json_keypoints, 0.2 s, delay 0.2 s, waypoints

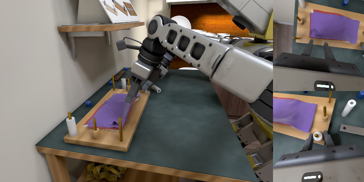R 480 18 55, 58 28 -77, 43 -90 0, 36. L 465 285 126, 42 -3 -91, -8 -100 0, 36. Base. Camera 335 738 342, 23 -89 -39, -97 -23 -3
{"right": {"points": [410.7, -15.5, 147.5, 468.2, 42.9, 55.5, 492.4, -7.5, 55.5]}, "left": {"points": [414.0, 289.2, 234.9, 462.6, 257.4, 126.1, 467.0, 313.5, 126.3]}, "base": [0.0, 0.0, 0.000]}

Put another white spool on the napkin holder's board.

{"right": {"points": [410.3, -15.4, 147.2, 468.4, 42.9, 55.5, 492.4, -7.4, 55.8]}, "left": {"points": [414.3, 290.2, 234.8, 462.9, 258.3, 126.1, 467.4, 314.5, 126.3]}, "base": [0.1, 0.0, 0.000]}
